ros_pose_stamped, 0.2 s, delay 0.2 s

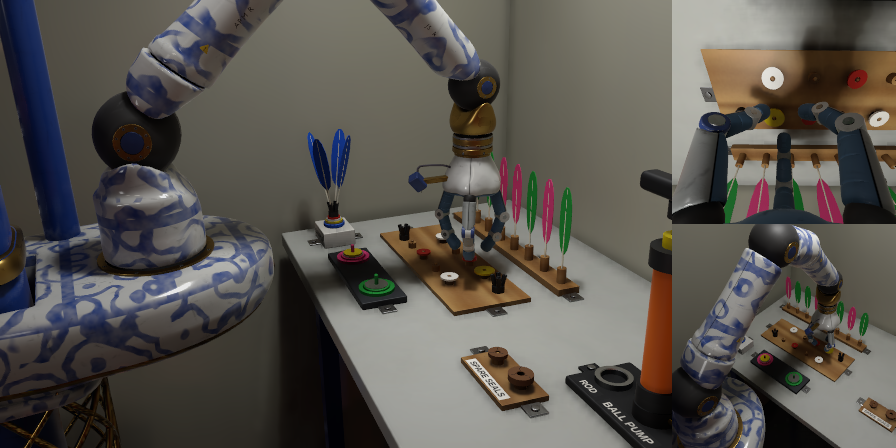R 531 -64 61, -1 0 -100, 60 80 -1, 38, tips 0 -27 146, 23 14 146, -23 13 147. Base. Camera -19 -911 475, 34 88 -35, 92 -38 -6
pose: {position: {x: 0.5308, y: -0.0644, z: 0.0614}, orientation: {x: -0.315, y: -0.949, z: 0.002, w: 0.006}}
gripper: {position: 0.0376}
thumb: {thumb_x: 0.0000, thumb_y: -0.0267, thumb_z: 0.1463}
index: {index_x: 0.0234, index_y: 0.0137, index_z: 0.1463}
middle: {middle_x: -0.0231, middle_y: 0.0133, middle_z: 0.1468}
base: {forward: 0.0000, left: 0.0000, turn_left: 0.000}

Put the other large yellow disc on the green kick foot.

pose: {position: {x: 0.5466, y: -0.0813, z: 0.0611}, orientation: {x: -0.315, y: -0.949, z: 0.003, w: 0.002}}
gripper: {position: 0.0382}
index: {index_x: 0.0235, index_y: 0.0138, index_z: 0.1463}
middle: {middle_x: -0.0232, middle_y: 0.0134, middle_z: 0.1468}
base: {forward: -0.0001, left: 0.0000, turn_left: 0.000}
